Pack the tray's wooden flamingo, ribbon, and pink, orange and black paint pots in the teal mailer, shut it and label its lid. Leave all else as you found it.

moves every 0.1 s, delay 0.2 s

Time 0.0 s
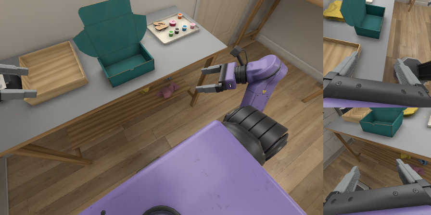C561 R541606340421554528536504593094e571638270 L394584321558567547557508418094e391524220

hold
L501500501501500499500
L505500504502500497500
L511500509506499492500
L517499515510497487500
L521497520515495481500
L521492524519491475500e474537487
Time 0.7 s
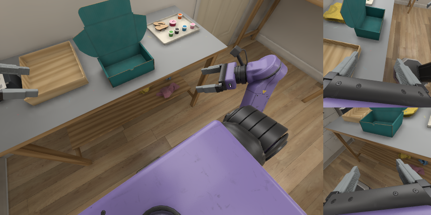C561 R541606340421554528536504593094e571638270 L396584323561562550558509419094e389526220

L515486525522486471500e470546481
L502479523523480468500e470553474
L483476518522473467500e473557466
L462477509519467467500e477562459
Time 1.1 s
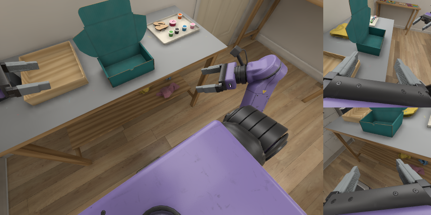C561 R541606340421554528536504593094e571638270 L402582330568533566568507427094e381539215

L440482496514461469500e483563449
L421492480507458471500e492557438
L408504462500456475500e501550431
Re501501501 L406516444493458478500e511541427
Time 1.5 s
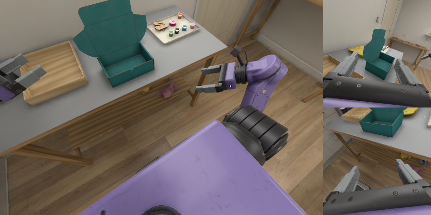C561 R541606340421554528536504593094e571638270 L387574333537493593592487462094e374558200

L413525429486461483500e520528424
L426530418480467487500e528516424
Re500499499 L443531411475473490500e535500428
L462529410472480493500e540488436
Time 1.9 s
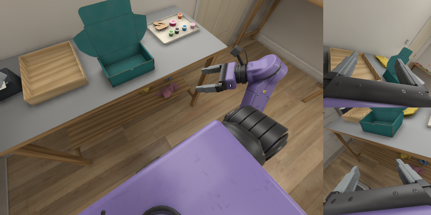C561 R541605340421554528536504593094e571638270 L360579316496498600594467503094e379569176

L480526412469486496500e542475443
L496520417467492498500e543463451
L511515430469497499500e539461464
L520512442471501499500e535460475
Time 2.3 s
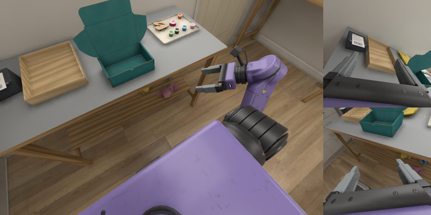C561 R541606341421554528536504593094e571638270 L348589287474529592587466535094e393564156

L524509453474503500500e531462483
L524507463478505500500e526466489
L522505473482505499500e519472495
L516504482487504499500e513480497
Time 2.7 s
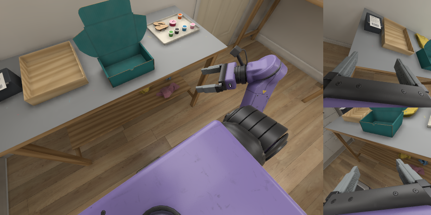C561 R541606340421554528536504593094e571638270 L353593268474557578587479544094e403551149

L510503490e507488500
hold
hold
hold
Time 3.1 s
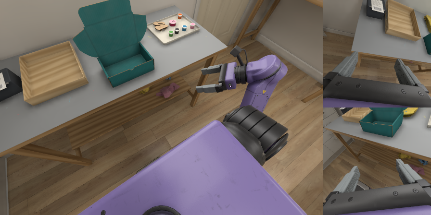C561 R541606340421554528536504593094e571638270 L359594262478568570589484543094e407545148

hold
hold
R503499501500501500500
R508496501499503499500
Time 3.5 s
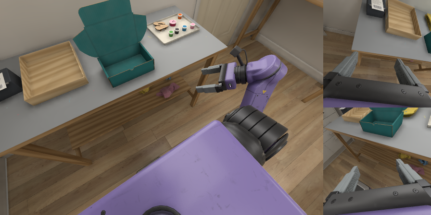C561 R541606340421554528536504593094e571638270 L359594261478568570589484543094e407545148

R515493502499505498500
R522488503498508497500e517494506
R529484504498511497500e523491507
R534477504498514496500e529488508
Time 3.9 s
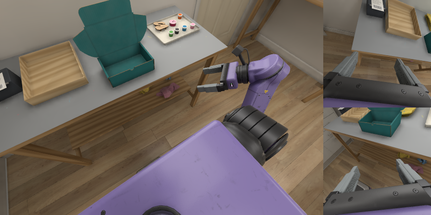C561 R544604341423555530539504592094e574637271 L359594261478568570589484543094e407545148

R539470504499516496500e533485510
R542462502500518496500e536481512
R543454500501519497500e539477514
R542445496503521498500e541472515
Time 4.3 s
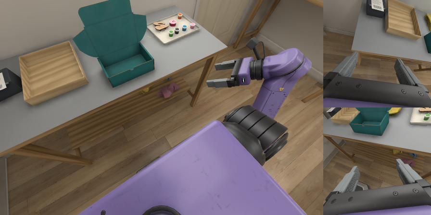C561 R555597342431559541553504585094e584632274 L359594261478568570589484543094e407545148

R538436492505521499500e543467517
R533428486507521500500e543461518
R526421479509520502500e541456521
R517416472512519504500e538452522
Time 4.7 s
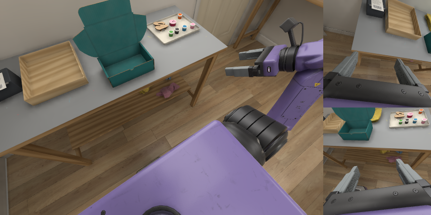C561 R569578341444559557571500570094e598622279 L359594261478568570589484543094e407545148

R507414464515516506500e535448524
R496415456517513508500e531444525
R486419448518508509500e526441527
R477425440519504511500e520438528
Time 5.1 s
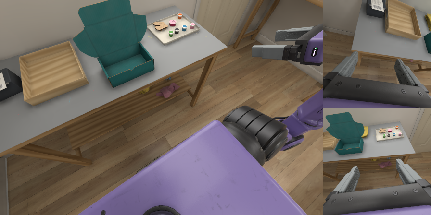C561 R574548329456546577585494552094e610605287 L359594261478568570589484543094e407545148

R470435432519498512500e514438529
R467447426519493513500e507438530
R466459422518488513500e501438531
R467472421516484513500e496439532
